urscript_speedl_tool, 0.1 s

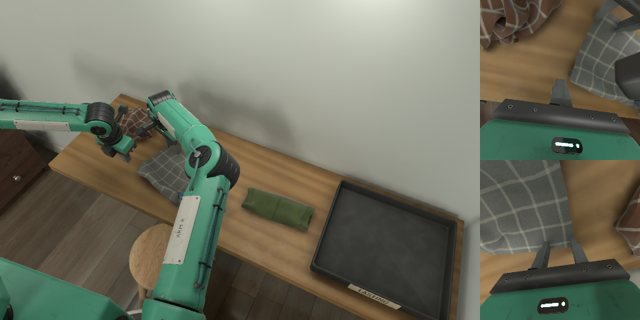R -234 913 736, 1 100 1, -74 0 68, 42. L -369 863 647, 5 99 10, 90 0 -44, 0. Base. Camera 927, 0 80 60, 100 0 0

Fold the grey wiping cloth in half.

speedl(in_tool([0.002, -0.007, 0.001, 0.03, 0.01, 0.00]), a=5) # right
rq_move(158) # right
speedl(in_tool([0.000, 0.000, 0.000, 0.00, 0.00, 0.00]), a=5) # left
rq_move(254) # left
set_base([0.000, 0.000, 0.00])
